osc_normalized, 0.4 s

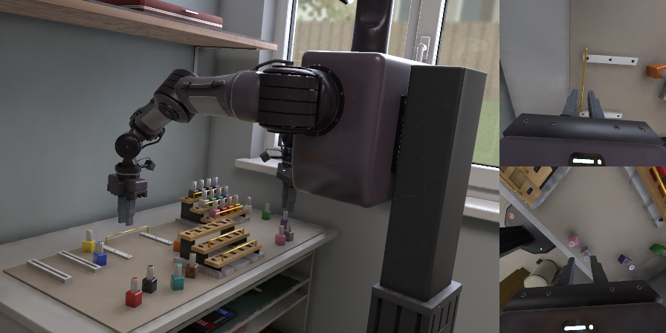R 387 -249 117, 0 0 -100, 87 -48 0, 29. L 655 129 66, 0 0 -100, -99 -11 0, 19. Base. Camera -401 857 470, 64 -75 -18, -74 -66 9

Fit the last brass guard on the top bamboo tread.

[0.000, 0.000, 0.000, 0.000, 0.000, 0.000, 0.47, -0.003, 0.009, -0.153, -0.006, 0.002, 0.000, 0.65, 0.000, 0.000, 0.000]
